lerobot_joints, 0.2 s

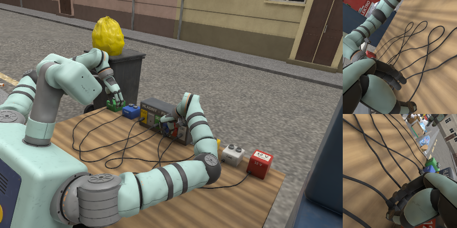R joints 98 52 -49 81 -102 92 107, 623 -80 54, 15 0 -99, -6 100 -1, 9, tips 13 26 104, 22 46 106, 5 49 105. L joints 108 74 -53 99 151 -94 -13, 536 144 149, 15 -1 -99, 8 100 0, 32, tips 13 -17 105, 21 -62 105, 5 -62 106. Torso joints 89. Base. Camera -136 -577 575, 76 49 -42, 57 -81 10
{"right_j1.pos": 98.0, "right_j2.pos": 52.0, "right_j3.pos": -49.3, "right_j4.pos": 81.5, "right_j5.pos": -102.5, "right_j6.pos": 92.2, "right_j7.pos": 106.9, "right_grip.pos": 11, "right_thumb_x.pos": 13.2, "right_thumb_y.pos": 25.9, "right_thumb_z.pos": 104.2, "right_index_x.pos": 21.6, "right_index_y.pos": 45.6, "right_index_z.pos": 106.0, "right_middle_x.pos": 5.1, "right_middle_y.pos": 48.8, "right_middle_z.pos": 105.0, "left_j1.pos": 107.7, "left_j2.pos": 73.8, "left_j3.pos": -53.0, "left_j4.pos": 99.0, "left_j5.pos": 151.1, "left_j6.pos": -93.6, "left_j7.pos": -13.1, "left_grip.pos": 40, "left_thumb_x.pos": 12.9, "left_thumb_y.pos": -17.2, "left_thumb_z.pos": 104.5, "left_index_x.pos": 20.5, "left_index_y.pos": -61.8, "left_index_z.pos": 105.1, "left_middle_x.pos": 5.1, "left_middle_y.pos": -61.5, "left_middle_z.pos": 105.6, "t1.pos": 88.7, "forward.pos": 0.0, "left.pos": 0.0, "turn_left.pos": 0.0}

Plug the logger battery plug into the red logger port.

{"right_j1.pos": 98.5, "right_j2.pos": 51.6, "right_j3.pos": -49.5, "right_j4.pos": 80.3, "right_j5.pos": -102.4, "right_j6.pos": 92.6, "right_j7.pos": 106.9, "right_grip.pos": 0, "right_thumb_x.pos": 15.6, "right_thumb_y.pos": 41.5, "right_thumb_z.pos": 99.0, "right_index_x.pos": 18.4, "right_index_y.pos": 37.0, "right_index_z.pos": 102.0, "right_middle_x.pos": 4.7, "right_middle_y.pos": 41.6, "right_middle_z.pos": 101.9, "left_j1.pos": 107.7, "left_j2.pos": 73.8, "left_j3.pos": -53.0, "left_j4.pos": 99.0, "left_j5.pos": 151.1, "left_j6.pos": -93.6, "left_j7.pos": -13.1, "left_grip.pos": 40, "left_thumb_x.pos": 13.2, "left_thumb_y.pos": -16.7, "left_thumb_z.pos": 104.5, "left_index_x.pos": 20.5, "left_index_y.pos": -62.5, "left_index_z.pos": 105.3, "left_middle_x.pos": 5.1, "left_middle_y.pos": -62.4, "left_middle_z.pos": 105.6, "t1.pos": 88.7, "forward.pos": 0.1, "left.pos": 0.0, "turn_left.pos": 0.0}
